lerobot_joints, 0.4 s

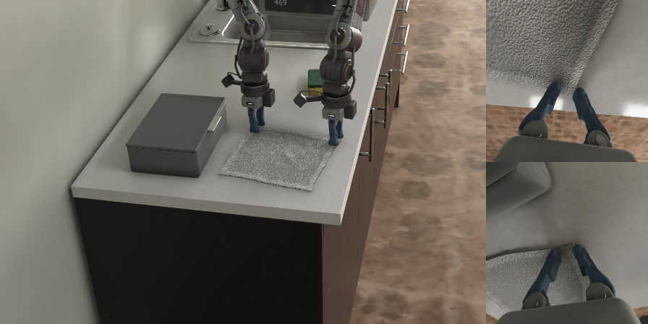R joints 120 -4 35 91 32 -29 101, 405 -66 20, 0 0 -100, -100 9 0, 20. L joints 127 -13 3 94 -6 -31 -79, 425 135 21, 0 0 -100, -100 9 0, 20. Torso joints 525. Base. Camera 2042 477 1032, -79 -28 -54, -30 95 -6
{"right_j1.pos": 120.0, "right_j2.pos": -4.3, "right_j3.pos": 35.0, "right_j4.pos": 91.0, "right_j5.pos": 32.4, "right_j6.pos": -29.3, "right_j7.pos": 100.6, "right_grip.pos": 27, "left_j1.pos": 126.9, "left_j2.pos": -13.3, "left_j3.pos": 3.5, "left_j4.pos": 94.4, "left_j5.pos": -6.2, "left_j6.pos": -31.1, "left_j7.pos": -79.2, "left_grip.pos": 27, "t1.pos": 524.7, "forward.pos": 0.0, "left.pos": 0.0, "turn_left.pos": 0.0}

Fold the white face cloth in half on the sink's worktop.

{"right_j1.pos": 119.2, "right_j2.pos": -4.4, "right_j3.pos": 34.7, "right_j4.pos": 90.4, "right_j5.pos": 32.1, "right_j6.pos": -28.8, "right_j7.pos": 100.4, "right_grip.pos": 27, "left_j1.pos": 126.0, "left_j2.pos": -13.4, "left_j3.pos": 3.3, "left_j4.pos": 94.0, "left_j5.pos": -6.1, "left_j6.pos": -30.5, "left_j7.pos": -79.3, "left_grip.pos": 27, "t1.pos": 524.6, "forward.pos": -0.1, "left.pos": 0.0, "turn_left.pos": 0.0}
